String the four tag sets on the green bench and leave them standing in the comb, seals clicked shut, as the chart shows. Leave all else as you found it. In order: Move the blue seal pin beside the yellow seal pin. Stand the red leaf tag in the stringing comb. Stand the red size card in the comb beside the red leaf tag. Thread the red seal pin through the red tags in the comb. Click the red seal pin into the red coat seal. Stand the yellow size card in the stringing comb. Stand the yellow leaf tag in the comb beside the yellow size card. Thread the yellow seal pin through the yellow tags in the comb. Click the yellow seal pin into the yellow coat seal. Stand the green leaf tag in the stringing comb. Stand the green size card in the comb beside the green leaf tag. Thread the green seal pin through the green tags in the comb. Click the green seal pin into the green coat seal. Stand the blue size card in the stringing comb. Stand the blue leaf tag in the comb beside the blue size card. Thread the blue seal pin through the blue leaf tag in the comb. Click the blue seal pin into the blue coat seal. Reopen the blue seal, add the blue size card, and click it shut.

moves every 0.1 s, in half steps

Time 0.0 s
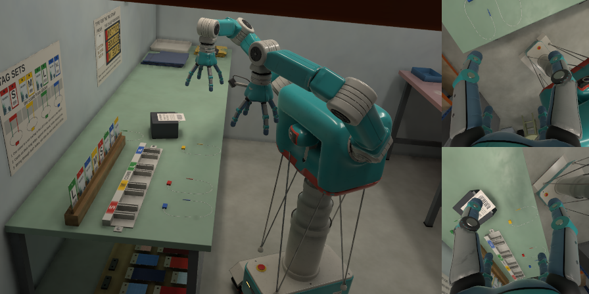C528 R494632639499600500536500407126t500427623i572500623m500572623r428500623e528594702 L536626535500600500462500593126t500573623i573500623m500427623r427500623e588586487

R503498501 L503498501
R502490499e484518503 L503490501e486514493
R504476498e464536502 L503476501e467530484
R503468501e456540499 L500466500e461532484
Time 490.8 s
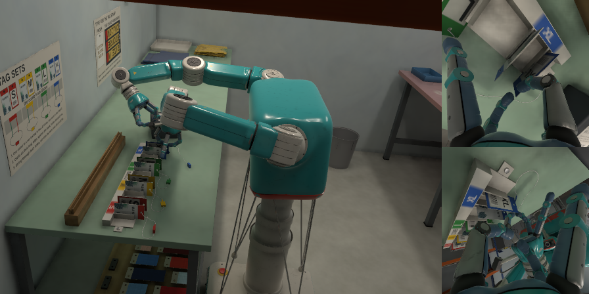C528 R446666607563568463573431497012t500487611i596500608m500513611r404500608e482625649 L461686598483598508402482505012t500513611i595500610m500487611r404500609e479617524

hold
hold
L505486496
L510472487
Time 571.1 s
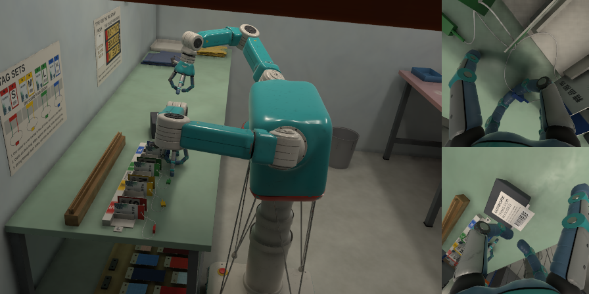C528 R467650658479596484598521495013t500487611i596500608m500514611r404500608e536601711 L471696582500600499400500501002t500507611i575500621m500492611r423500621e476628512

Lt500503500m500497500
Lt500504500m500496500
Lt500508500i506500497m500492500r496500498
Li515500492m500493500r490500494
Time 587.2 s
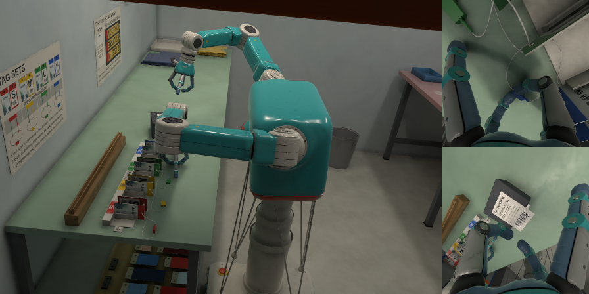C528 R467650658479596484598521495013t500487611i596500608m500514611r404500608e536601711 L471697581500600500401500484003t500508610i590500613m500492610r411500614e475631511

L500488500i494500504r506500504
R500498496499500498500 L502476499i494500504r504500502
R500506474502498488500 L503468503500502511500i494500504r502500501
R497516447503498477500 L502466506499504524500i494500503r503500502
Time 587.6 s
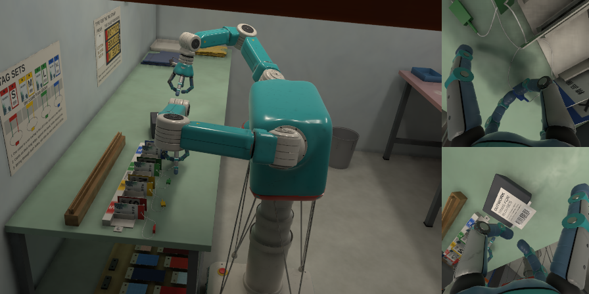C528 R467651656483597484598517496013t500487611i596500608m500514611r404500608e533601709 L471693582497600500401497485002t500508610i584500617m500492610r416500618e475628510

R493524422505500465500e408484446 L501470508498506538500i494500503r506500503
R493530405505500456500e389486423 L500474511498508546500i494500503r505500503
R492532399505498455500 L500476511497508549500
R492536399505498455500 L502478510497508549500i497500502r503500501
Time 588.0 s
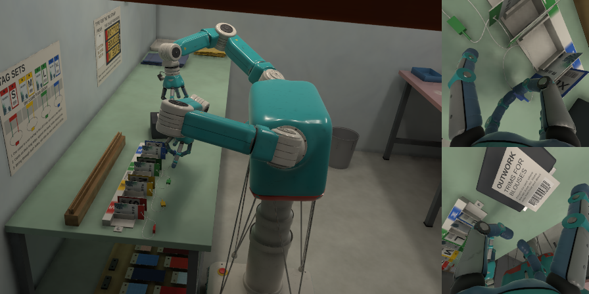C528 R466658637513598488599486497013t500487611i596500608m500514611r404500608e510599694 L470688584465594499407465491002t500508610i578500620m500492610r420500620e477619515

R492536399507498454500 L503478512498510551500
R493534396507498454500 L500478511498510551500
R495534396505498455500 L502478510498508551500i498500501r502500501
R498536399505498456500 L503478512499508548500
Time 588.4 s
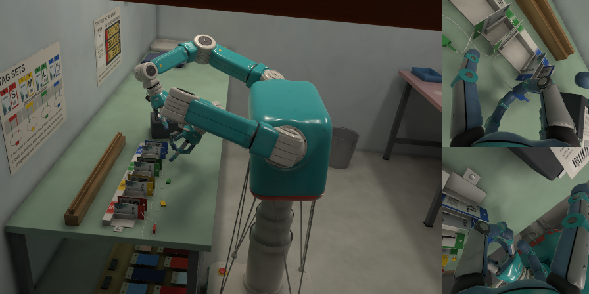C528 R465666614548588493588452497013t500487611i596500608m500514611r404500608e489608669 L469683586432573501427432498002t500508610i576500622m500492610r423500621e480613525

R503538405504496459500 L502482510498506538500
R510538415504496464500 L500488506498504527500
R514528442504498479500 L502492504498504516500
R515516470
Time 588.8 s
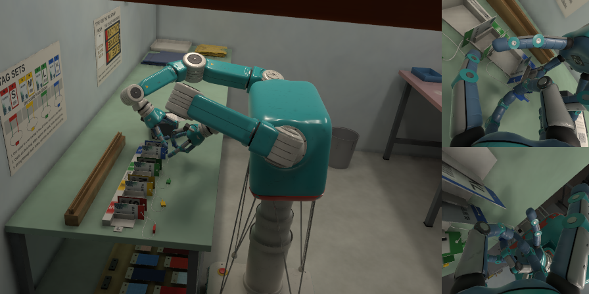C528 R467674596569572498572431496013t500487611i596500608m500514611r404500608e482621647 L469680588418557504443418502002t500508610i575500622m500492610r424500622e482612532

R513510486
R509508492 L502498499
R505502496
hold
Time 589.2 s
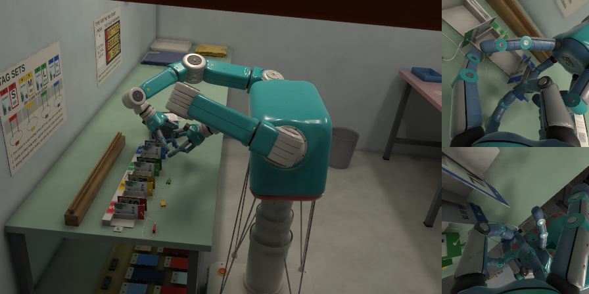C528 R469676594569573497572431496013t500487611i596500608m500514611r404500608e482622646 L469680588418557504443418502002t500508610i575500622m500492610r425500622e482612532

R502496499
hold
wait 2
R503498501496502502500
R503500501492506501500
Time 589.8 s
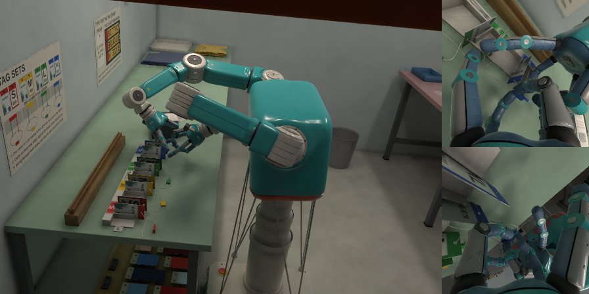C528 R469676594568573496573432497013t500487611i596500608m500514611r404500608e482622647 L469680588418557504443418502002t500508610i575500622m500492610r425500622e482612532

R503500503488510503500
R504502505487512505500e505490537
R506504504487512505500
R509504501491510504500
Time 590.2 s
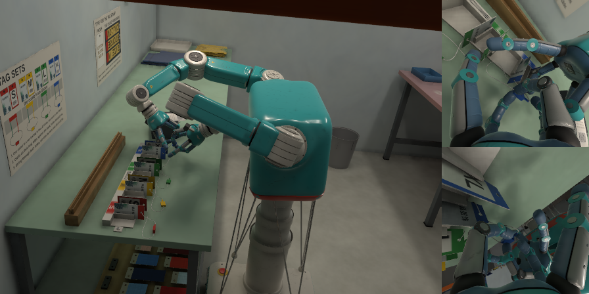C528 R469677595565574484575433497013t500487611i596500608m500514611r404500608e483620654 L469680588418557504443418502002t500508610i575500622m500492610r425500622e482612532

R508506499
R507506497498502501500
R507506497
R506502500
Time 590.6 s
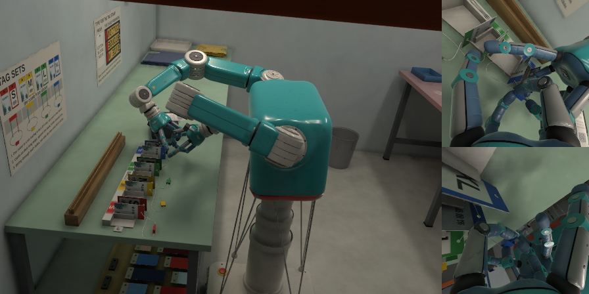C528 R471679594564574481575434497013t500487611i596500608m500514611r404500608e483621657 L469680588418557504443418502002t500508610i575500622m500492610r425500622e482612532

R504500500
hold
hold
Rt500505500m500495500
hold
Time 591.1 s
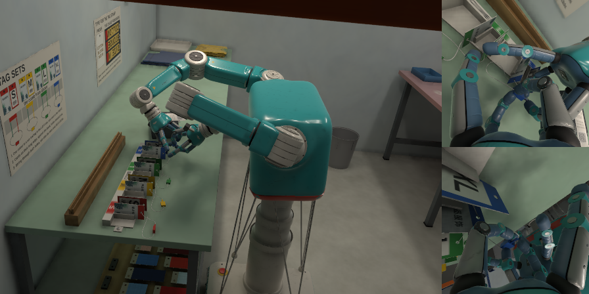C528 R471679594564574481575434496012t500487611i596500608m500513611r404500608e483621657 L469680588418557504443418502002t500508610i575500622m500492610r425500622e482612532

Rt500505500m500495500
Rt500505500m500494500
Rt500505500m500495500
Rt500505500m500499499
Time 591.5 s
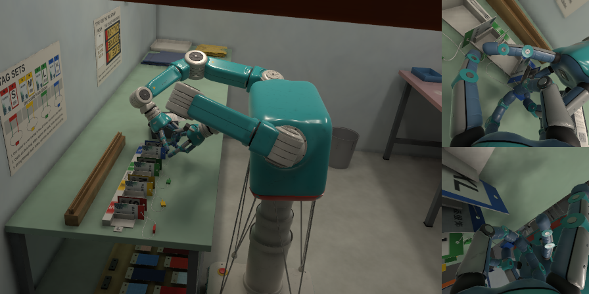C528 R471679594564574481575434496001t500493612i596500608m500508612r404500608e483621657 L469680588418557504443418502002t500508610i575500622m500492611r425500622e482612532

Rt500502498m500496497
Rt500506495i496500503m500489492r501500502
Rt500508493i495500504m500484489r503500503
Rt500509493i495500504m500485489r505500504
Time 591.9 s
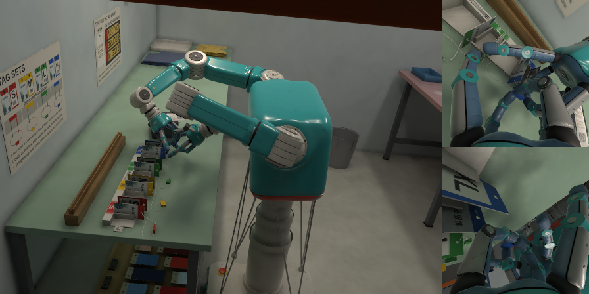C528 R471679594564574481575434496000t500495611i593500611m500506611r405500609e483621657 L469680588418557504443418502003t500508610i575500622m500492611r425500622e482612532

Rt500508494i495500504m500487490r505500504
Ri495500504r505500504
Ri494500504m500487489r505500504
Rt500508493i494500504r506500504
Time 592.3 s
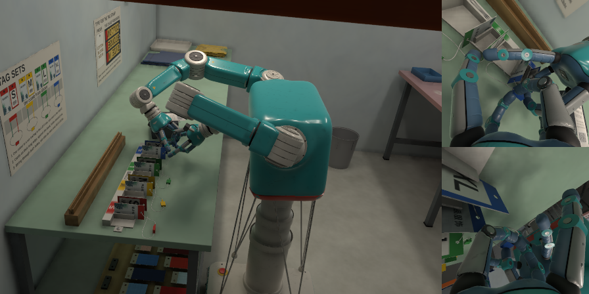C528 R471679594564574481575434496000t500496611i589500614m500505611r410500613e483621657 L469680588418557504443418502003t500508610i575500622m500492611r425500622e482612532

Ri494500504r506500504
Ri494500503r506500504
Ri494500503r506500503
Ri494500503r506500503
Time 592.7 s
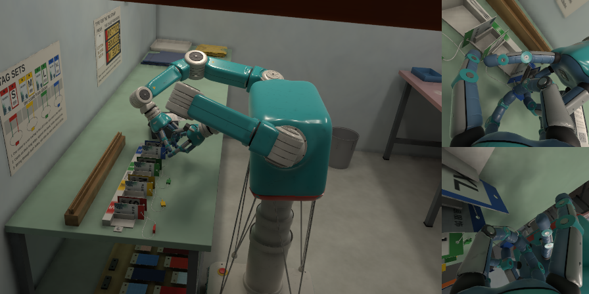C528 R471679594564574481575434497000t500496611i581500619m500505611r417500618e483621657 L469680588418557504443418502003t500508610i575500622m500492611r425500622e482612532

Ri495500502r506500503
Ri496500502r505500503
hold
hold
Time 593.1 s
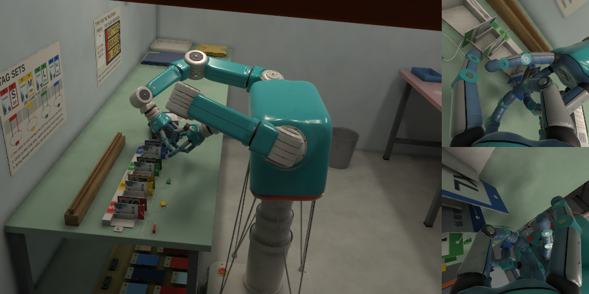C528 R471679594564574481575434497000t500496611i576500621m500505611r424500622e483621657 L469680588418557504443418502003t500508611i575500622m500492611r425500622e482612532

hold
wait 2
Rt500506494i503500499m500490492r497500498
Rt500499498i512500494m500498497r490500494
Rt500493500i515500491m500506500r485500491
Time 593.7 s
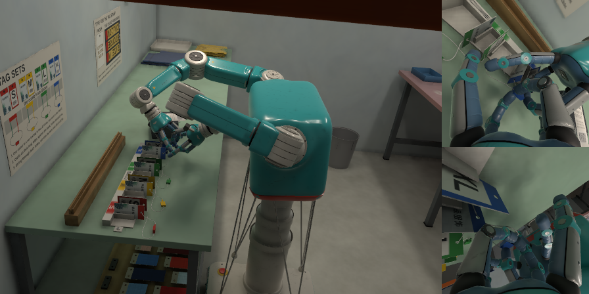C528 R471679594564574481575434497000t500495611i579500620m500505611r422500621e483621657 L469680588418557504443418502003t500508611i575500622m500492611r425500622e482612532

Rt500492500i517500488m500508500r485500491
Rt500492501i510500492m500509501r487500491
Rt500497500i507500494m500505501
Rt500499500m500502501
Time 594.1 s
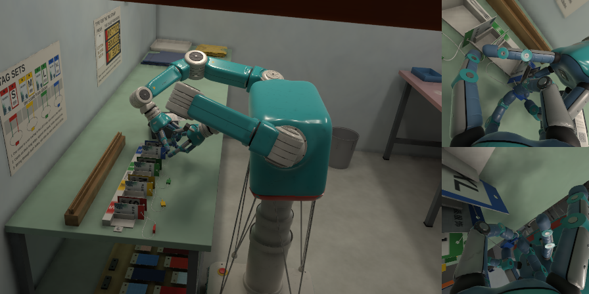C528 R471679594564574481575434496013t500487611i595500609m500513611r405500610e483621657 L469680588418557504443418502002t500508610i575500622m500492611r425500622e482612532

Rt500501500
R504498498
R506502498t500501500m500498500
R506502500t500505500m500495500
Rm500495500
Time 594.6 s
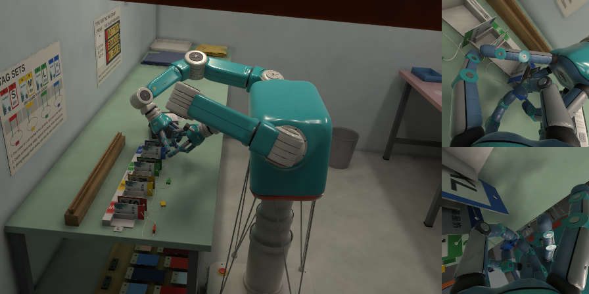C528 R472680594564574481575434496010t500488611i596500608m500512611r404500609e483621657 L469680588418557504443418502002t500508610i575500622m500492611r425500622e482612532

Rt500505500m500495500
Rt500505500m500495500
Rt500503500m500495500
Rt500502498m500496497
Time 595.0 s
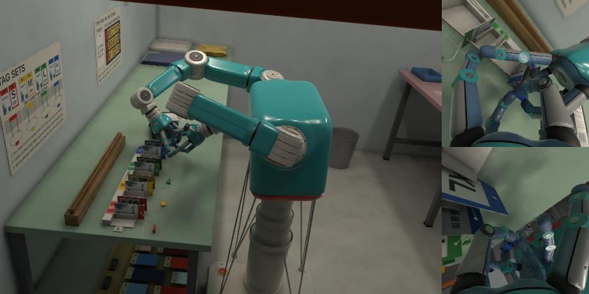C528 R472680594564574481575434496001t500493612i596500608m500508613r404500609e483621657 L469680588418557504443418502002t500508610i575500622m500492611r425500622e482612532

Rt500506495i499500501m500490492r502500501
Rt500509493i497500503m500486488r505500504
Rt500509494i495500504r507500506
R502496499i495500504m500489492r506500504
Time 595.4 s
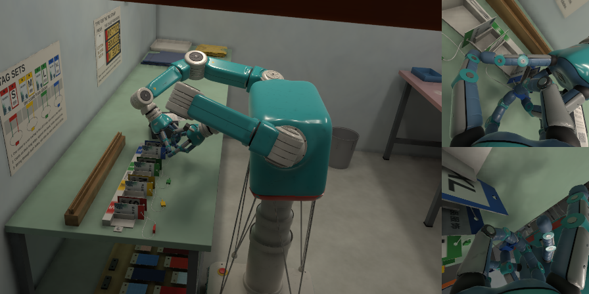C528 R472680594564574481575434496000t500496610i594500610m500504610r410500614e483621657 L469680588418557504443418502003t500508611i575500622m500492611r425500622e482612532

Rt500504497i495500504m500493495r504500503
Rt500502498i495500504m500496497
Ri494500504m500495497r504500502
Ri494500504r501500501
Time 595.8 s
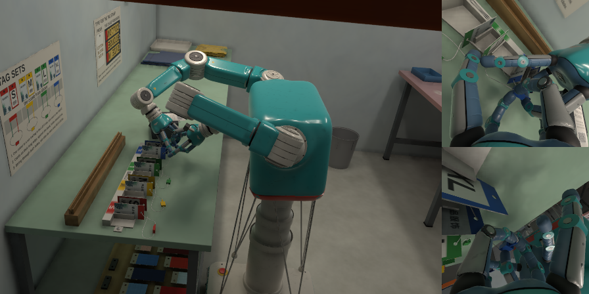C528 R472680594564574481575434496000t500496610i589500614m500504610r414500617e483621657 L469680588418557504443418502003t500508611i575500622m500492611r425500622e482612532

Rt500503498i494500504
Ri494500503r502500501
Ri494500503r500500499
hold
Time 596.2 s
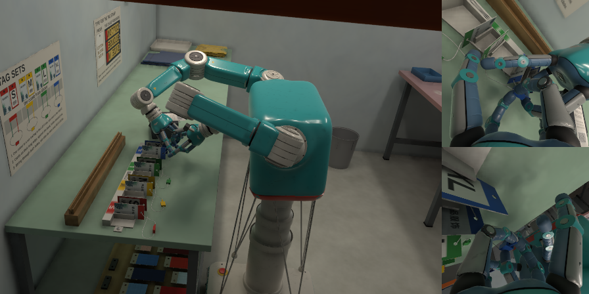C528 R472680594564574481575434496000t500496610i581500619m500503610r416500618e483621657 L469680588418557504443418502003t500508611i575500622m500492611r425500622e482612532

Ri497500502r502500501
Rr506500503
Rt500502498i501500500m500497497r504500502
Rt500498500i508500495m500502499r495500497
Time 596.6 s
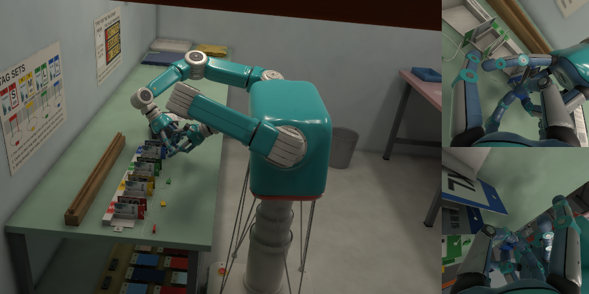C528 R472680594564574481575434496000t500496610i578500621m500504610r420500620e483621657 L469680588418557504443418502003t500508611i575500622m500492611r425500622e482612532

Rt500493501i513500492m500507501r486500491
Rt500492501i513500491m500508501
Ri512500491m500508501r490500492
Rm500505501
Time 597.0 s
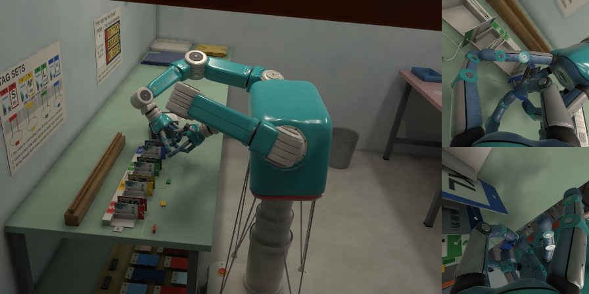C528 R472680594564574481575434496009t500488611i592500612m500511611r407500611e483621657 L469680588418557504443418502002t500508611i575500622m500492611r425500622e482612532

Rm500502501
Rr498500498
R500496500
R498494501
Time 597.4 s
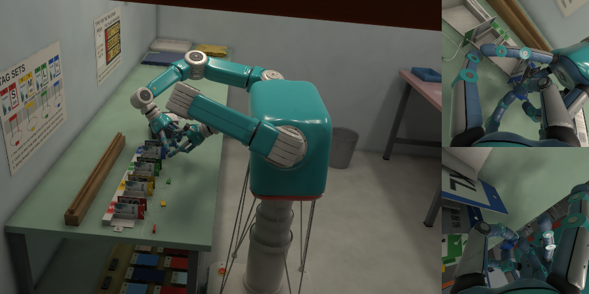C528 R471680594564574481575434496012t500487611i596500609m500513612r404500608e483621657 L469680588418557504443418502002t500508611i575500622m500492611r425500622e482612532

R498494501
hold
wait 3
R504498498t500504500m500495500
Rt500505500m500494500
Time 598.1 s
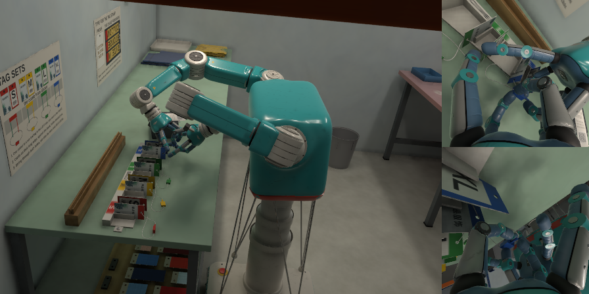C528 R471679594564574481575434496011t500488611i596500609m500512612r404500608e483621657 L469680588418557504443418502002t500508611i575500622m500492611r425500622e482612532

Rt500505500m500494499
Rt500505500m500494499
Rt500502499
Rt500502498i499500501m500496497r500500501
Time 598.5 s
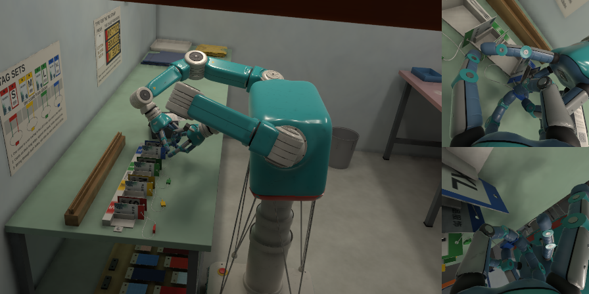C528 R471679594564574481575434496002t500492612i596500609m500507612r404500608e483621657 L469680588418557504443418502002t500508611i575500622m500492611r425500622e482612532

Rt500504496i497500503m500493494r502500502
Rt500506495i495500504m500491492r505500504
Rt500505496i495500504r505500504
Rt500506496i495500504m500492494r505500504
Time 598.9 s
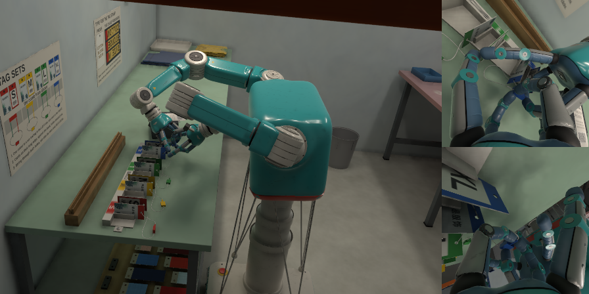C528 R471679594564574481575434496000t500493610i591500612m500506610r408500612e483621657 L469680588418557504443418502003t500508611i575500622m500492611r425500622e482612532

Rt500504497i495500504m500494496r505500504
Rt500502499i494500504m500496498r505500504
Ri494500504m500497498r506500504
Rr506500504
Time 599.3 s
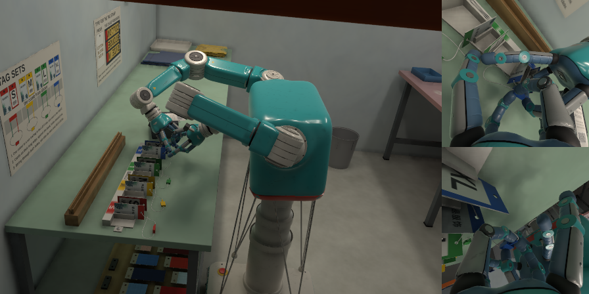C528 R471679594564574481575434496000t500493611i586500616m500506610r413500615e483621657 L469680588418557504443418502003t500508611i575500622m500492611r425500622e482612532

Ri497500502m500496497 Lt500493495m500510493
R502498499t500503498i497500502m500495497r504500502 Lt500492494m500512492
Ri497500502r504500502
R503498501r504500502 L502498499
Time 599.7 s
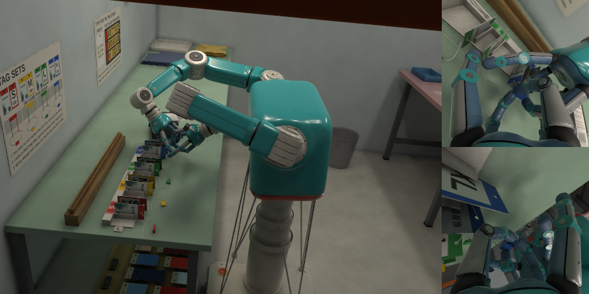C528 R471680594564574481575434496000t500493611i582500619m500506611r419500619e483621657 L469680588418557504443418502002t500508611i575500622m500492611r425500622e482612532

R503498503i498500501r503500502 L501498497m500512491
R502498504 L502498495
R500498504
R500496504t500504497i498500501m500495496r502500501 L502498495
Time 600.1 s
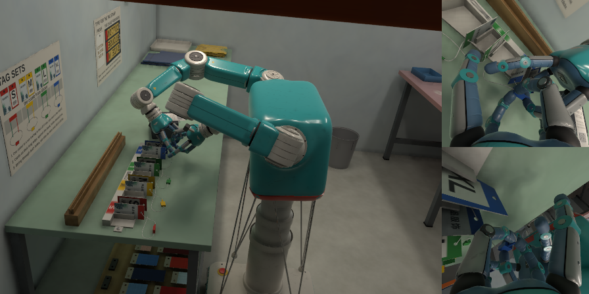C528 R472680594564574481575434497000t500494610i580500620m500504610r421500621e483621657 L469680587418557504443418502002t500508611i575500622m500492611r425500622e482612531

R500496506t500504497i498500501m500494496
Rt500505497m500493495 L502498495
R502496504t500504498i498500501m500494496r502500501
R502496504t500502499m500496498 L500496496
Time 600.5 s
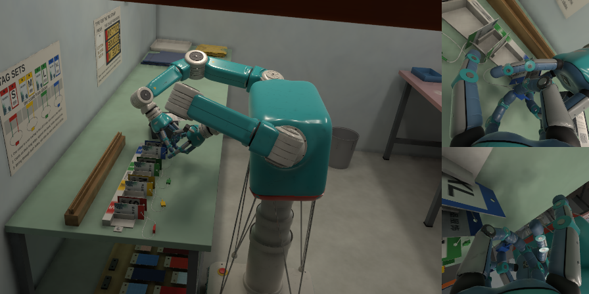C528 R471680595564574481575434496000t500495610i579500621m500503610r423500621e483621658 L469680586418557504443418502002t500508611i575500622m500492611r425500622e482612531

R502496506t500503498r501500500 L500496496
R500498506m500495497 L502496495
R500498506t500504497m500494496 L501496493
R502498506t500505496i499500500m500493494 L501498493
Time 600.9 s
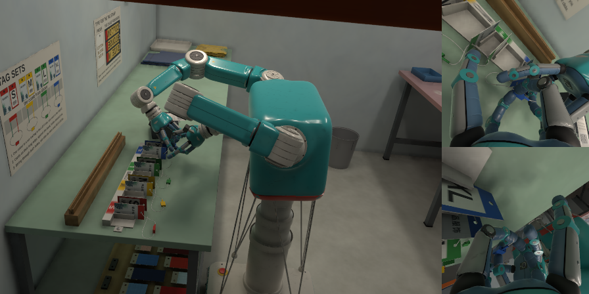C528 R471680597564574481575434496000t500495611i578500621m500504611r424500621e483621659 L469680585418557504443418502002t500508611i575500622m500492611r425500622e482612530

R502496506t500506496m500491494 L502498495e503494503
Rt500507495i499500500m500490492r501500500
Ri499500500m500489492
Rt500508494m500488491
hold
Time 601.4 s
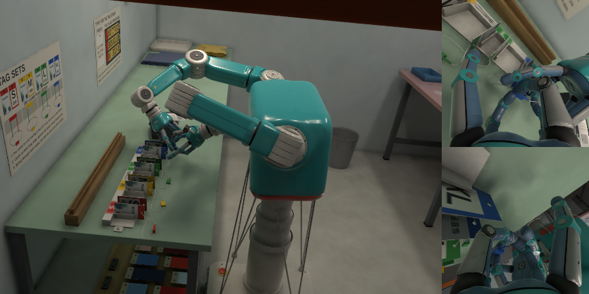C528 R471680597564574481575434496000t500495611i576500621m500504610r425500621e483621660 L469680584418557504443418502002t500508611i575500622m500492611r424500622e482611530

R503498501
hold
Rm500488490
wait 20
R501494491497502497500 L502494499500504506500
R500488485493506494500 L503492501500510515500
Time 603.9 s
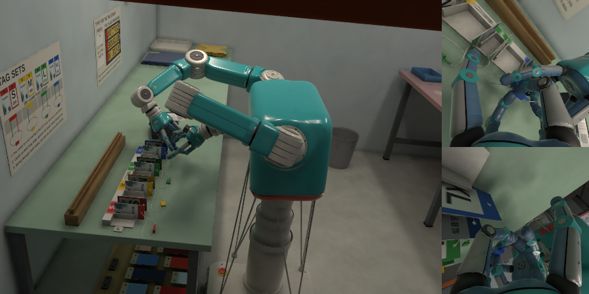C528 R471679597565573480574433497000t500495611i576500621m500504610r425500621e483621659 L469679584417555505445417502002t500508611i575500622m500492611r424500622e482610530

R502488488495510493500t500504496i505500498m500493494r495500498 L503490503501514519500
R505488496499514492500t500497499i511500494m500502498r488500494 L504490505502516521500
R506488500499514492500t500493500i515500491m500508500r483500490 L503490503503514523500
R507488501499514492500t500493501m500509501r487500492 L501490502504512520500
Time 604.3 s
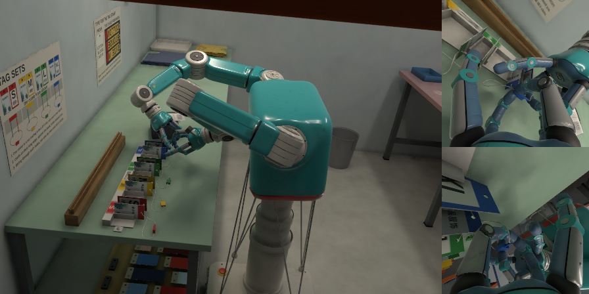C528 R472677595567569472570429492000t500492610i584500617m500506609r415500617e484622661 L469678585410541515459409506002t500508611i575500622m500492611r424500622e483610533

R505490502500510496500t500495501i509500493r490500493 L501492502504510514500
R504494500499506498500i506500495r494500495 L503494501501506508500
R501496493 L503496501500502504500
R499496487i502500499
